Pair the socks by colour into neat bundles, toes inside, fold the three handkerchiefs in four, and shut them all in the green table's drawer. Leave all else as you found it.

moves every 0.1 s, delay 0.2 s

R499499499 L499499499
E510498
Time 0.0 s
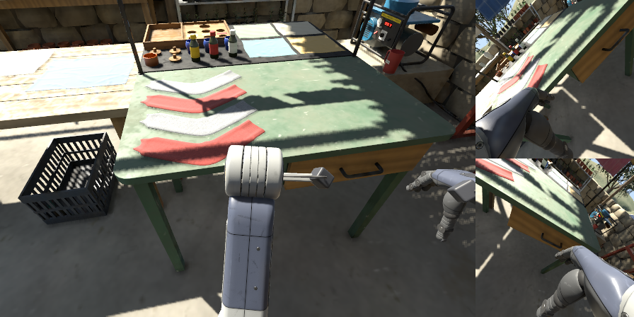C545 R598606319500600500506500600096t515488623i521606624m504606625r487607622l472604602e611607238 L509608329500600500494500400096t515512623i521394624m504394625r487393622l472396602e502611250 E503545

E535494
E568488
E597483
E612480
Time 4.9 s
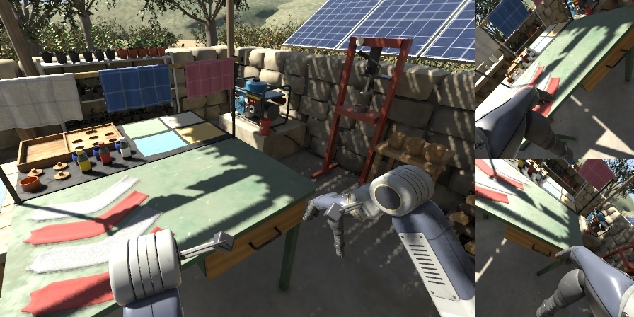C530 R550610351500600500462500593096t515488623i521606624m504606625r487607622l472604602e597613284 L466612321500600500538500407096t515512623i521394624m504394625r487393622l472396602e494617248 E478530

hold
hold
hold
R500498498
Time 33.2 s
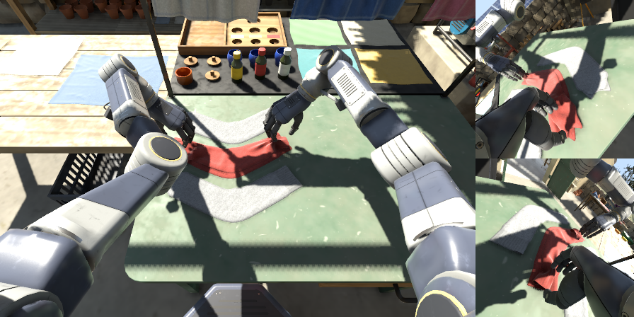C555 R534639370500600500407500463044t515517624i521576626m504576625r487577621l472579609e574586310 L451640365500600500405500530044t515483625i521424625m504424625r487423621l472421610e460591310 E500555

hold
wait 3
R501500498
hold
hold
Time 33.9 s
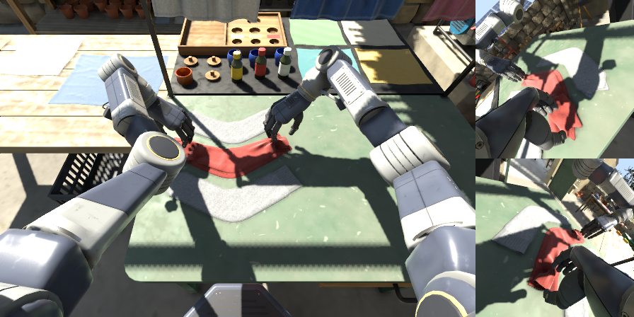C555 R534639370500600500407500463044t515517624i521576626m504576625r487577621l472579609e574586310 L451640365500600500405500530044t515483625i521424625m504424625r487423621l472421610e460591310 E500555

hold
L500502499
L500504499
L499505499500501499500
L499506499
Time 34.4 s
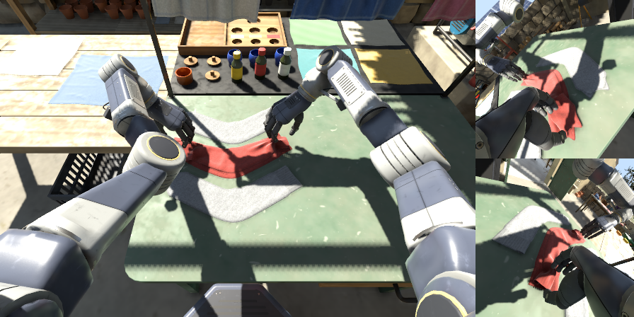C555 R534639370500600500407500463044t515517624i521576626m504576625r487577621l472579609e574586310 L451641365500600500405500530044t515483625i521424625m504424625r487423621l472421610e460591310 E500555

L499507499499500498500
L499507498
L498507499500500498500
L499507499
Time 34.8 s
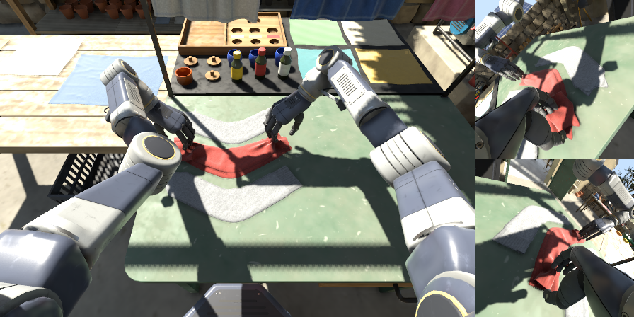C555 R534639370500600500407500463044t515517624i521576626m504576625r487577621l472579609e574586310 L451644365503600499405503531044t515483625i521424625m504424625r487423621l472421610e458591310 E500555

L499505499500500499500
L500504499500500499500
hold
L500503498
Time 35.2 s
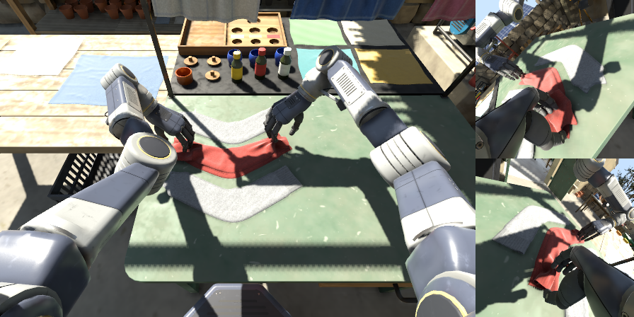C555 R534639370500600500407500463044t515517624i521576626m504576625r487577621l472579609e574586310 L450646365505600499405505531044t515483624i521424625m504424625r487423621l472421610e456591310 E500555

hold
Lm500499501
Lt500495500i500504500m500503501r500504500l500503500
Lt500494500i500505500m500504500r500505500
Lm500505500l500503500
Lt500495500i500505500m500505500r500504500l500504500
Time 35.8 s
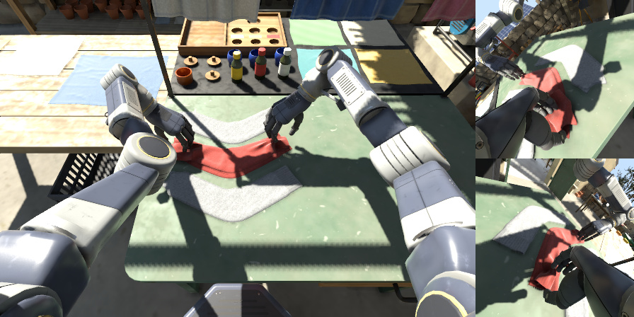C555 R534639370500600500407500463044t515517624i521576626m504576625r487577621l472579609e574586310 L450646366505600499405505531042t515482624i521425625m504425626r487425621l472423610e456591311 E500555

Lt500496500i500505500m500505500r500504500
Lt500496500i500505500m500505500r500504500l500504500
Lt500495500i500505500m500505500r500504500l500504500
L499503499t500495500i500505500m500505500r500504500l500505500
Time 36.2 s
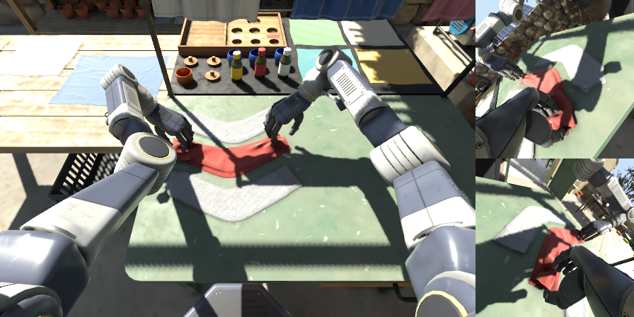C555 R534639370500600500407500463044t515517624i521576626m504576625r487577621l472579609e574586310 L450646366505600499405505531031t515477625i521431626m504431625r488431621l472428610e456591311 E500555

Lt500495500i500506500m500505500r500504500l500505500
Lt500495500i500506500m500505500r500504500l500506500
Lt500495500i500506500m500505500r500504500l500506500
Lt500495500i500507500m500505500r500504500l500506500
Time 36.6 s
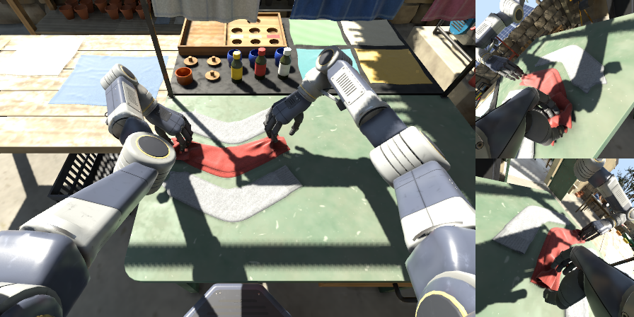C555 R534639370500600500407500463044t515517624i521576626m504576625r487577621l472579609e574586310 L450646366505600499405505531021t515472625i521436626m504436625r488436621l472434610e455591311 E500555

Lt500494500i500507500m500505500r500504500l500506500
Lt500494500i500508499m500505500r500504500l500506500
Lt500494500i500509499m500505500r500504500l501506500
Lt500493499i500503499m500505500r500504500l501506500
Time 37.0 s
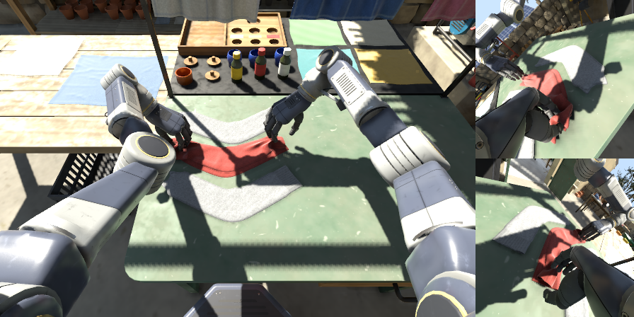C555 R534639370500600500407500463044t515517624i521576626m504576625r487577621l472579609e574586310 L450646366506600499405506531012t515467625i521441627m504440625r488440621l472441610e455591311 E500555

Lt500492499m500505500r500504500l500506499
Lt501491499m500506500r500505500l500506499
Lt501491497i500506498m500503499r500507500l500502500
Lt503478491i499515495m500506497r500506500l500501500
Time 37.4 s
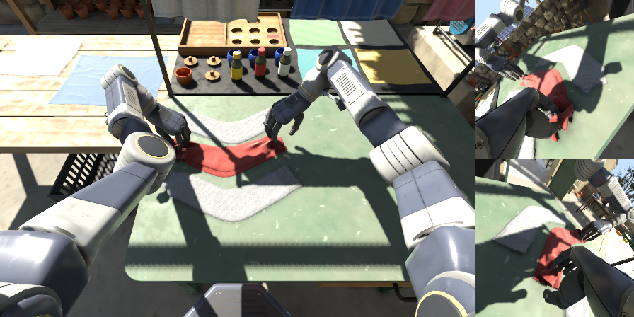C555 R534639370500600500407500463044t515517624i521576626m504576625r487577621l472579609e574586310 L450646366506600499405506531005t514463626i521443626m504444626r487446621l472449609e455591311 E500555

Lt504466484i498521492m501510495r500505500l500501500
Lt505463481i498522491m501511495
hold
hold
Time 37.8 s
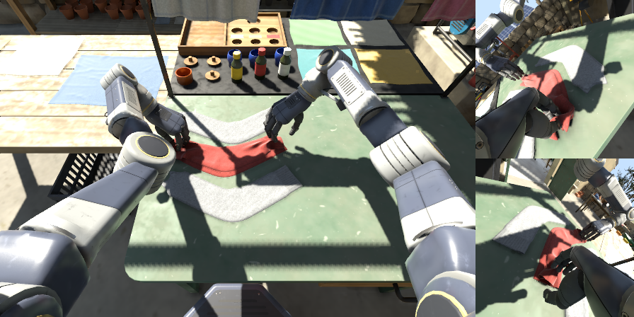C555 R534639370500600500407500463044t515517624i521576626m504576625r487577621l472579609e574586310 L450646366505600499405506531001t515462625i523446626m504445625r487452622l472451609e455591311 E500555

hold
Lt506463481i499522490
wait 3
Lt505462480m500511495
hold
hold
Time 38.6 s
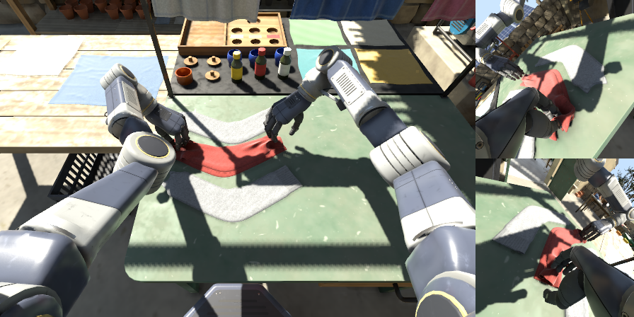C555 R534639370500600500407500463044t515517624i521576626m504576625r487577621l472579609e574586310 L450646366505600499405505531001t515462625i522447626m504446625r487452622l472451609e455591311 E500555

hold
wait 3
L500499497
L502493497
L504487497m502510495
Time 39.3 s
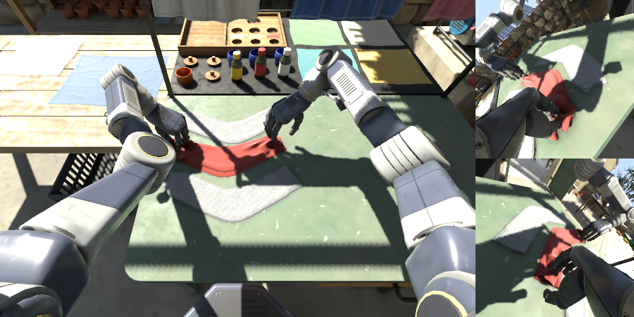C555 R534639370500600500407500463044t515517624i521576626m504576625r487577621l472579609e574586310 L450646365505600499405505531000t515462625i522447626m503447625r487453622l472451609e456591311 E500555

L506483496
L508483495500499501500
L510483495500498501500e518491500
L512484495500497502500e524484501
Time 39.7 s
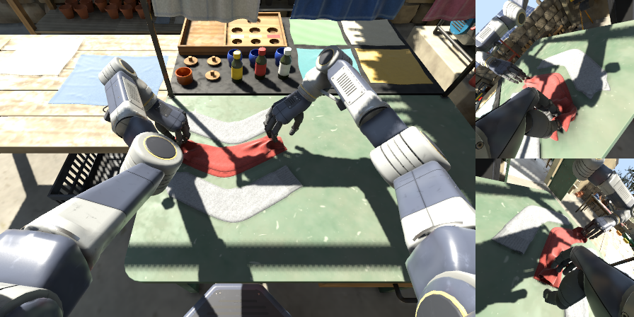C555 R534639370500600500407500463044t515517624i521576626m504576625r487577621l472579609e574586310 L453640364504600499405505530000t515462625i522447626m503446625r487453622l472451609e460591310 E500555

L513486495501497503500e525484500
L512489495501497503500e521489498
L510492495500497502500e515494497
L506495496500498501500
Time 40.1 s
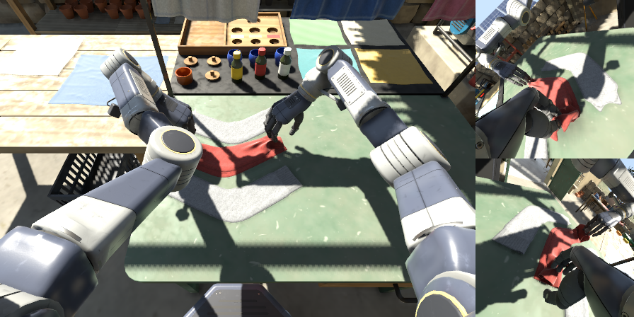C555 R534639370500600500407500463044t515517624i521576626m504576625r487577621l472579609e574586310 L458634362501600500403501526000t514462625i522447626m503446626r487453622l472451609e471585309 E500555

hold
hold
hold
hold
hold
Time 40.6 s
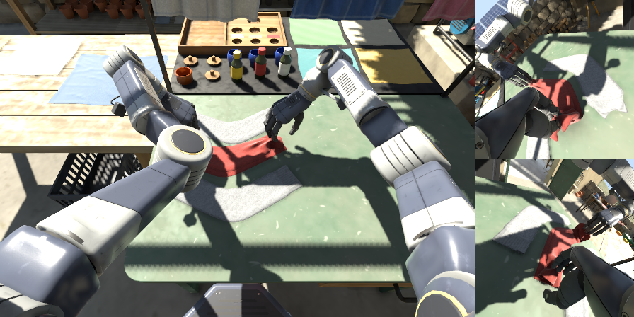C555 R534639370500600500407500463044t515517624i521576626m504576625r487577621l472579609e574586310 L460632362500600500403500524000t514462625i522447626m503446626r487453622l472451609e474585308 E500555

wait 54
L503499498500499502500
L506499497501499503500
L508498496501499504500
L509498496501499505500
L511499495502499506500
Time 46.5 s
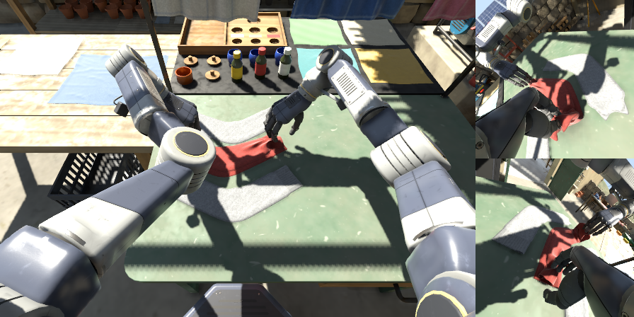C555 R534639370500600500407500463044t515517624i521576626m504576625r487577621l472579609e574586310 L461632361497600501403497523000t514462625i522447626m503446626r487453622l472451609e477585306 E500555

L512499495502499506500
L513499494501499507500
L514499494501499507500
L515500494502499507500
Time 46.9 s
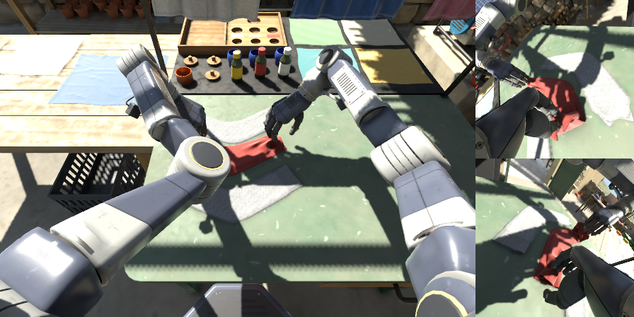C555 R534639370500600500407500463044t515517624i521576626m504576625r487577621l472579609e574586310 L466632360488599503403488521000t514462625i522447626m503446626r487453622l472451609e484587302 E500555

L516500494502500508500
L516502494502500508500e514502487
L516505493502500507500
L516508493501500507500
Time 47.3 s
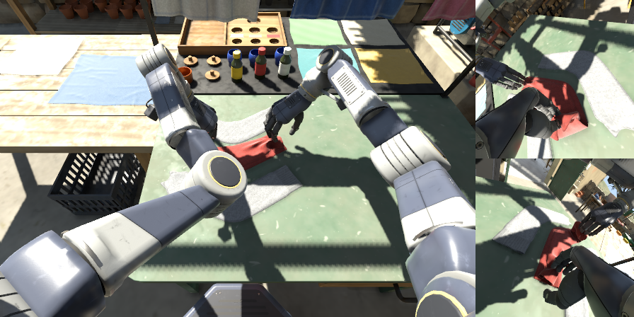C555 R534639370500600500407500463044t515517624i521576626m504576625r487577621l472579609e574586310 L472632358478597505405477520000t514462625i522447626m503446626r487453622l472451609e489589297 E500555

L515509494501500507500
L514510495502500507500
L512510495502500506500
L511510495501500505500
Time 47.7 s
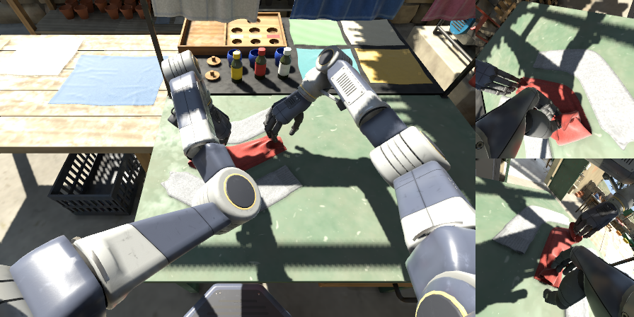C555 R534639370500600500407500463044t515517624i521576626m504576625r487577621l472579609e574586310 L479635356467594507408466519000t514461625i522447626m503446626r487453622l472451609e494592291 E500555

L509512496501500504500
L507512497501500503500
L505509497501500502500
L502505497
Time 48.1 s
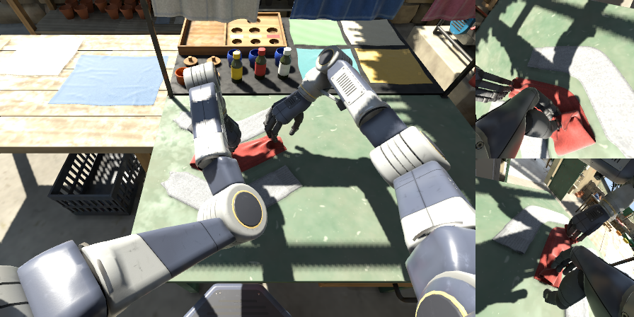C555 R534639370500600500407500463044t515517624i521576626m504576625r487577621l472579609e574586310 L484641354459591509411458518000t514461625i522447626m503446626r487453622l472451609e496596285 E500555

hold
hold
hold
hold
hold
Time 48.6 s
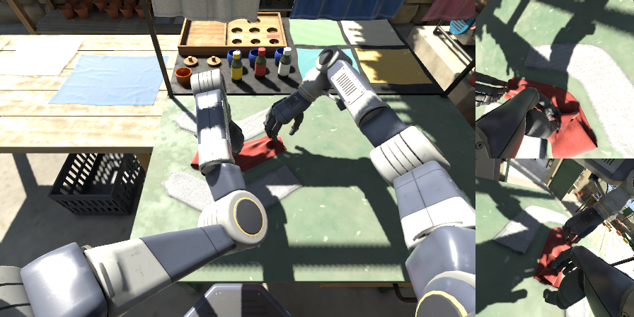C555 R534639370500600500407500463044t515517624i521576626m504576625r487577621l472579609e574586310 L485643354457590509412456518000t514461625i522447626m503446626r487453622l472451609e496597284 E500555

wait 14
L500500499
L501500499t505468484i497517492m501508495r500498500l500498501
L502499498t503487494i498502497m501498498r500493500l499490501
L503499498t501509499i499487500m501488499r499482501l499483501
L503499498t501518501i499486500m500488500r499478502l500482500
L503499498t502521502i498485500m500486501r500485500l501489499
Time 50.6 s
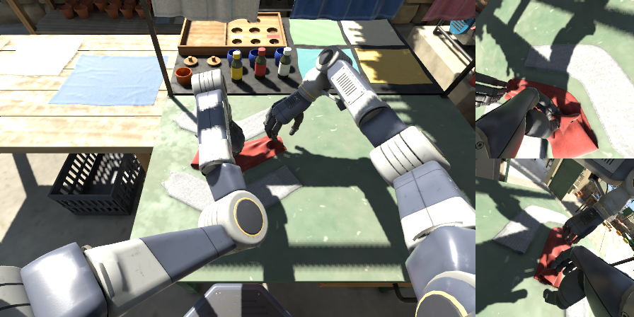C555 R534639370500600500407500463044t515517624i521576626m504576625r487577621l472579609e574586310 L486643353457590509412456518000t514458623i523445626m504444625r487449621l471446610e497597284 E500555

L503499498t500512501i499492500m500493501r501493499l501493499
L503499498t500503500i499497499m500497500l501496499
L502499498
L501499498i500501500m500501500
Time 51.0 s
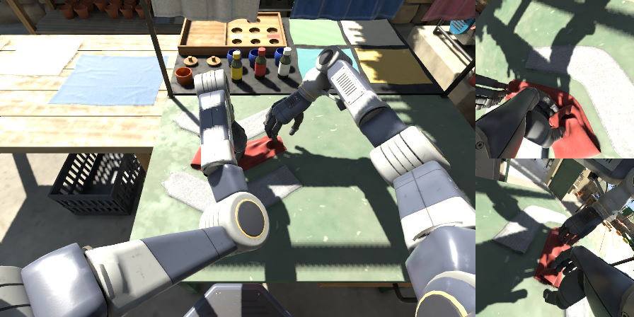C555 R534639370500600500407500463044t515517624i521576626m504576625r487577621l472579609e574586310 L487643353457590509412456518032t515477624i521430626m504430625r487431622l472430609e497597283 E500555

hold
hold
hold
hold
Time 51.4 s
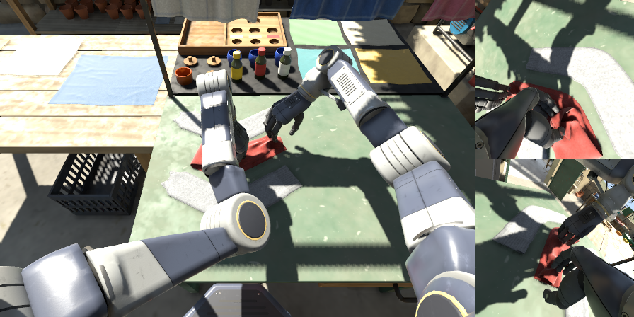C555 R534639370500600500407500463044t515517624i521576626m504576625r487577621l472579609e574586310 L488643353457590509412456518030t515476624i521431625m504431625r488430622l473428609e497597283 E500555

hold
L501490498t500506500i500494500m500494500r500494500l500494500e504493502
L504480497
L504479496
L502482496
L499487496
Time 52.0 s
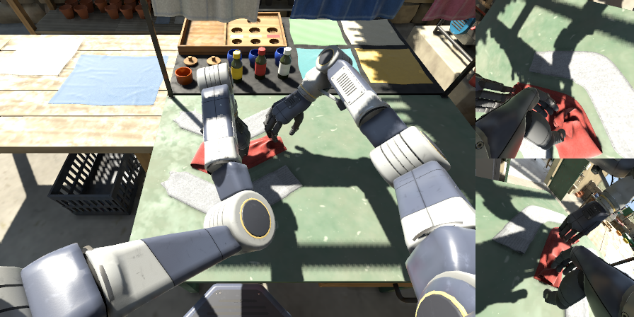C555 R534639370500600500407500463044t515517624i521576626m504576625r487577621l472579609e574586310 L489636352458590509412457518041t515481624i521425625m504425625r488425622l472423609e499594283 E500555

L496491496500499500500
L493493496500497498500
L490493495500496497500
L485493495501494496500
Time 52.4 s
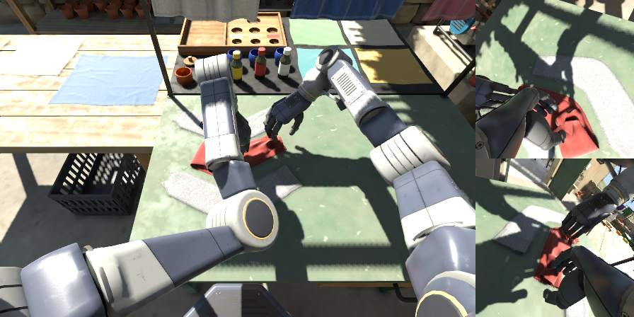C555 R534639370500600500407500463044t515517624i521576626m504576625r487577621l472579609e574586310 L488632351458591508411458516042t515482624i521425625m504425625r488424622l472422609e500593283 E500555

L481494495501492495500
L477495496501491494500e497497506
L473495496501490494500e496496508
L469495496501488493500e493498511
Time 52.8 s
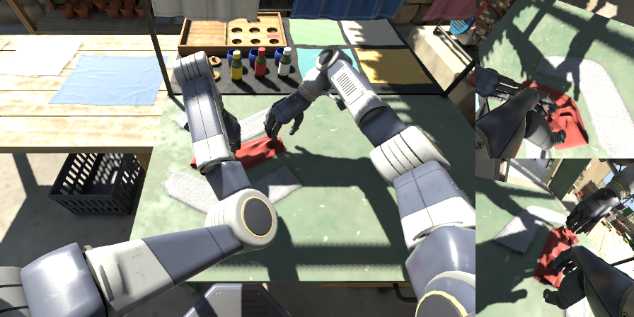C555 R534639370500600500407500463044t515517624i521576626m504576625r487577621l472579609e574586310 L481630349465593505407464505042t515482624i521425625m504425625r488424622l472422609e500593284 E500555

L464496496501486492500e493493515
L461497497501486491500e495483519
L459497496501485490500e494475523
L456497496502485491500e490469527
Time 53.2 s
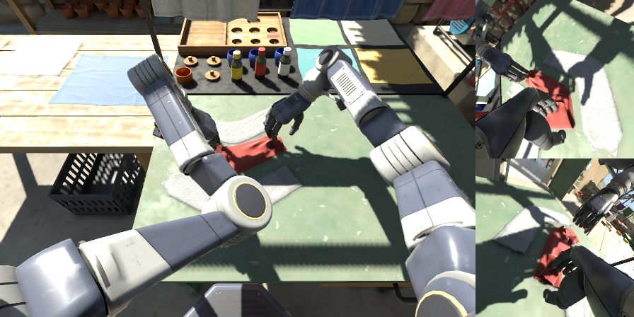C555 R534639370500600500407500463044t515517624i521576626m504576625r487577621l472579609e574586310 L466628347476597501404476486042t515482624i521425625m504425625r488424622l472422609e497589289 E500555

L456498497502485491500e484466530
L457499497501486491500e478467531
L459499497501486492500e471470530
L463499497501488493500e470471526
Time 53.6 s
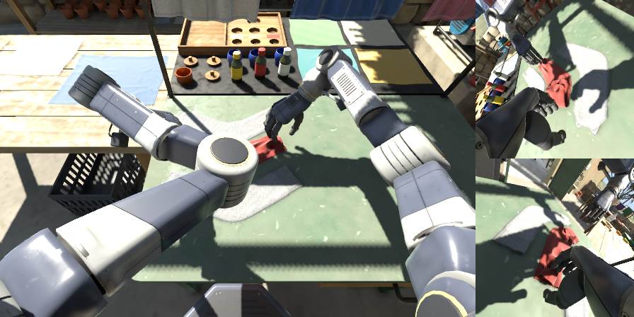C555 R534639370500600500407500463044t515517624i521576626m504576625r487577621l472579609e574586310 L448628346491600500407491463042t515482624i521425625m504425625r488424622l472422609e491575302 E500555

L468499497501490494500e471475521
L482499498501494496500e481486512
Le493494504
L500499499
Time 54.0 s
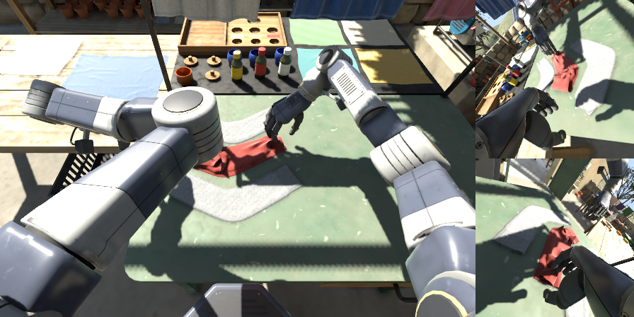C555 R534639370500600500407500463044t515517624i521576626m504576625r487577621l472579609e575586310 L435628345501600500414501450042t515482624i521425625m504425625r488424622l472422609e480564311 E500555

hold
hold
R498500498500499500500
R496501497499498502500
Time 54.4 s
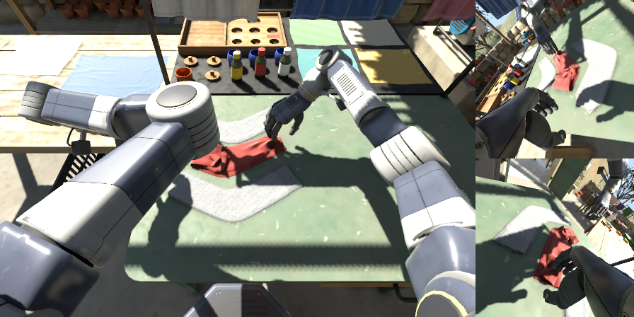C555 R534639370500600500407500463044t515517624i521576626m504576625r487577621l472579609e574586310 L435628345500600500414500450042t515482624i521425625m504425625r488424622l472422609e479564311 E500555

R495502497499498503500
R495503497499499503500
R496505497499499503500
R497506497499499502500
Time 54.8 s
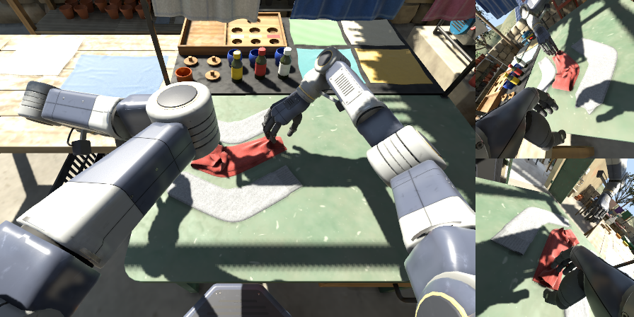C555 R532640369496600498408496460044t515517624i521576626m504576625r487577621l472579609e572587310 L435628345500600500414500450042t515482624i521425625m504425625r488424622l472422609e479564311 E500555

R498507497499499501500
R499507498
R499507499
R499508499
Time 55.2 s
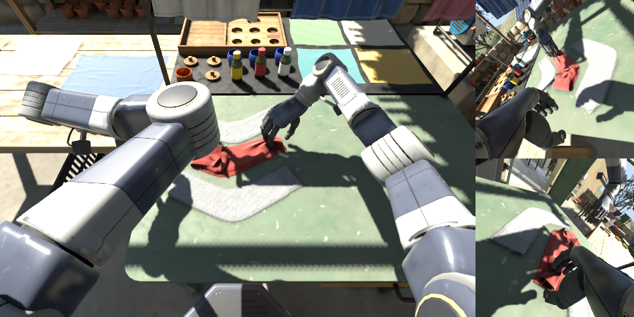C555 R531643369494600497409493459044t515517624i521576626m504576625r487577621l472579609e571587311 L435628345500600500414500450042t515482624i521425625m504425625r488424622l472422609e479564311 E500555

R500507498
R500506498
hold
hold
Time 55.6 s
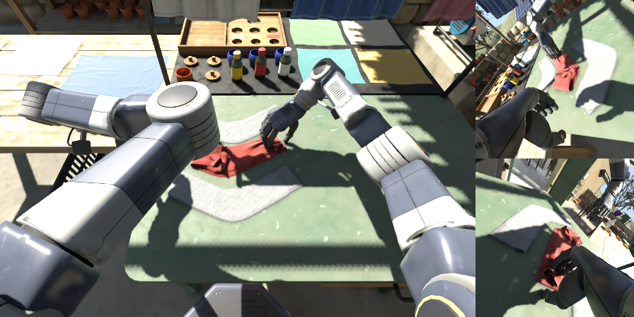C555 R531647369494600497409493459044t515517624i521576626m504576625r487577621l472579609e569587311 L435628345500600500414500450042t515482624i521425625m504425625r488424622l472422609e480564311 E500555

hold
Rt500505500i500495500m500496500r500496500l501495500
Ri500494500m500495500
Rt500505500i500494500r500496500l500495500
Rt500505500i500494499m500495500r500496500l500495500
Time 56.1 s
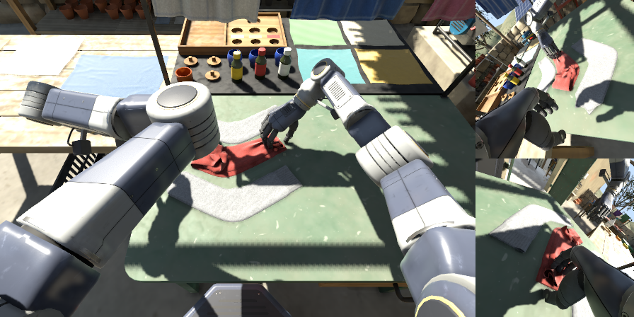C555 R531647369494600497409493459040t515519624i521573626m504574625r487574621l473575609e569587311 L435628346500600500414500450042t515482624i521425625m504425625r488424622l472422609e479564311 E500555

Ri500493499m500496500r500496500l500495500
Rt500504500i500494500m500496500r500496500l500495500
Rt500505500m500496500r500496500l500495500
Rt500505500i500496500m500496500r500496500l500495500
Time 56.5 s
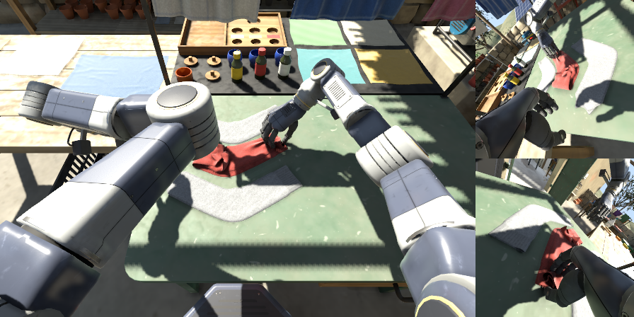C555 R531647369494600497409493459031t515522624i521566625m504569625r487569621l472570609e569587311 L435628346500600500414500450042t515482624i521425625m504425625r488424622l472422609e479564311 E500555

Rt500505500i500494500m500496501r500496500l500495500
Rt500505500m500496501r500496500l500495500
Rt500506500i500494500m500496501r500496500l500495500
Rt500506500i500493500m500495500r500496500l500495500
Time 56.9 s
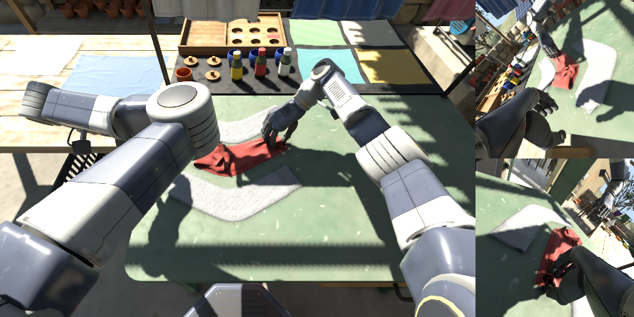C555 R531647369494600497409493459023t515526625i521562626m504566625r487565621l472564609e569587311 L435628346500600500414500450042t515482624i521425625m504425625r488424622l472422609e480564311 E500555

Rt500506500i500493500m500495500r500496500l500495500
Rt500506500i499492499m500495500r500496500l500495500
Rt500506499i499491498m500495500r500496500l500495500
Rt500507499i500492498m500495500r500496500l500495500
